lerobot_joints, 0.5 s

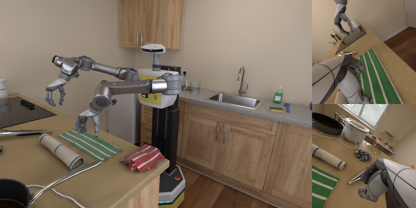R joints 95 59 -78 79 -102 67 -130, 749 -198 1075, 1 5 -100, 100 -9 1, 21, tips 15 32 134, 25 70 135, 6 69 136, -12 70 131. L joints 91 48 -82 78 124 -55 -41, 735 104 981, 0 0 -100, -18 98 0, 74, tips 11 -6 134, 25 -96 136, 6 -96 135, -11 -97 131. Torso joints 665. Base. Camera 1231 890 1400, -77 -58 -28, -61 79 4
{"right_j1.pos": 94.9, "right_j2.pos": 59.4, "right_j3.pos": -78.4, "right_j4.pos": 79.1, "right_j5.pos": -101.6, "right_j6.pos": 66.6, "right_j7.pos": -129.8, "right_grip.pos": 21, "right_thumb_x.pos": 15.5, "right_thumb_y.pos": 31.9, "right_thumb_z.pos": 134.2, "right_index_x.pos": 24.7, "right_index_y.pos": 69.6, "right_index_z.pos": 135.4, "right_middle_x.pos": 6.4, "right_middle_y.pos": 69.5, "right_middle_z.pos": 135.6, "right_ring_x.pos": -11.5, "right_ring_y.pos": 70.0, "right_ring_z.pos": 131.4, "left_j1.pos": 90.7, "left_j2.pos": 48.1, "left_j3.pos": -81.9, "left_j4.pos": 77.6, "left_j5.pos": 123.6, "left_j6.pos": -55.5, "left_j7.pos": -40.7, "left_grip.pos": 72, "left_thumb_x.pos": 11.3, "left_thumb_y.pos": -5.8, "left_thumb_z.pos": 133.5, "left_index_x.pos": 25.2, "left_index_y.pos": -96.1, "left_index_z.pos": 135.6, "left_middle_x.pos": 6.4, "left_middle_y.pos": -96.3, "left_middle_z.pos": 135.3, "left_ring_x.pos": -11.4, "left_ring_y.pos": -97.2, "left_ring_z.pos": 131.3, "t1.pos": 664.6, "forward.pos": 0.0, "left.pos": 0.0, "turn_left.pos": 0.0}

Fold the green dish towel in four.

{"right_j1.pos": 95.0, "right_j2.pos": 59.4, "right_j3.pos": -78.4, "right_j4.pos": 79.1, "right_j5.pos": -101.5, "right_j6.pos": 66.7, "right_j7.pos": -129.8, "right_grip.pos": 21, "right_thumb_x.pos": 15.7, "right_thumb_y.pos": 31.1, "right_thumb_z.pos": 134.8, "right_index_x.pos": 24.4, "right_index_y.pos": 70.3, "right_index_z.pos": 135.2, "right_middle_x.pos": 6.4, "right_middle_y.pos": 69.4, "right_middle_z.pos": 135.7, "right_ring_x.pos": -11.5, "right_ring_y.pos": 69.7, "right_ring_z.pos": 130.9, "left_j1.pos": 87.8, "left_j2.pos": 42.3, "left_j3.pos": -79.5, "left_j4.pos": 72.0, "left_j5.pos": 125.4, "left_j6.pos": -59.6, "left_j7.pos": -51.6, "left_grip.pos": 71, "left_thumb_x.pos": 10.8, "left_thumb_y.pos": -5.7, "left_thumb_z.pos": 133.4, "left_index_x.pos": 25.1, "left_index_y.pos": -96.3, "left_index_z.pos": 135.6, "left_middle_x.pos": 6.4, "left_middle_y.pos": -96.5, "left_middle_z.pos": 135.3, "left_ring_x.pos": -11.3, "left_ring_y.pos": -97.5, "left_ring_z.pos": 131.3, "t1.pos": 663.7, "forward.pos": -0.1, "left.pos": -0.1, "turn_left.pos": 0.0}
